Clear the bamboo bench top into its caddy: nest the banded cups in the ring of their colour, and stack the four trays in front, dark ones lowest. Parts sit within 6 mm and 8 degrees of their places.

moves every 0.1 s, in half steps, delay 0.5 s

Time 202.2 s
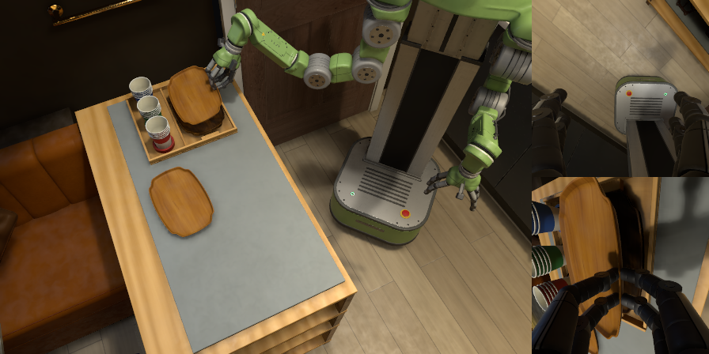C559 R450788525452585478577553535000t518494645i518506644m482506645r482494646e542778529 L646813422500600500410500543126t518574647i518426647m482426647r482574647e678777486

R502540499504498491500
R503540501504500491500
R503534501505500492500
R503524501504498495500
R503520501
R502520499501500497500t500520488i500474485m500473484r500530480
R502512499t500507497i500490496m500490496r500511495
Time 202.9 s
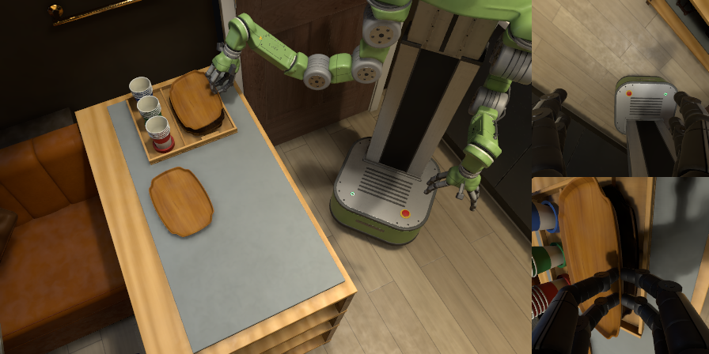C559 R450794525457588480580548537000t518494645i518506644m482506645r482494646e542779528 L646813422500600500410500543126t518574647i518426647m482426647r482574647e678777486

Rt500499500i500499500m500499500r500499500
Rt500498500i500500499m500500499
Rt500498499i500501499m500501499r500499499
Rt500498499i500501499m500502499r500499499
Rt500496500i500503500m500503500r500497500
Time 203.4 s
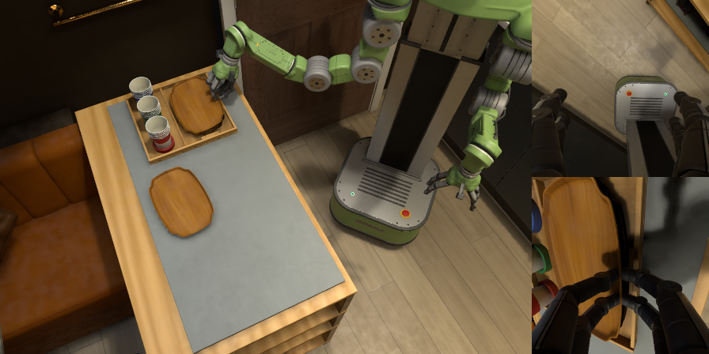C559 R450802525462591482582542539000t518494645i518507645m482506645r482494646e542780527 L646813422500600500410500543126t518574647i518426647m482426647r482574647e678777486

Rt500497500i500503500m500503500r500496500
Rr500498501
Rt500499500m500502500r500496500
Rt500498501i500502501m500502501
Ri500502501m500503501r500497500
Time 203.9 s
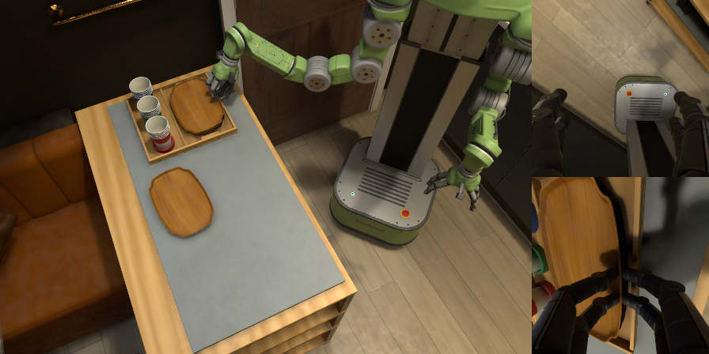C559 R450803525462591482582542539002t518491645i518509645m482509645r482491646e542780527 L646813422500600500410500543126t518574647i518426647m482426647r482574647e678777486

Rt500498501i500502501
Ri500502501
Rt500499501
R503494501
R503478501
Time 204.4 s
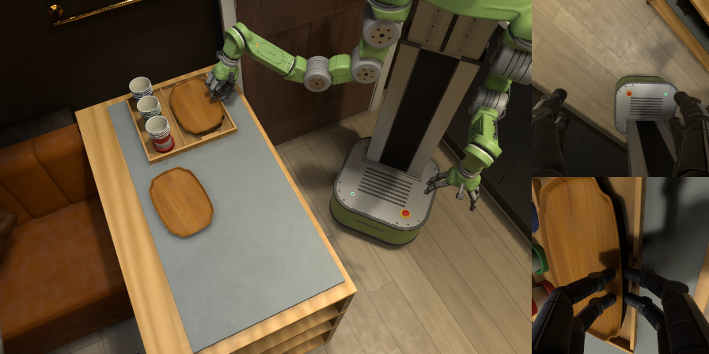C559 R450802525462591482582542539010t518487646i518513646m482513646r482486646e542780527 L646813422500600500410500543126t518574647i518426647m482426647r482574647e678777486

R500464500
R495472499
R490488494
R492504495
R497512499
R503516501
R503516501
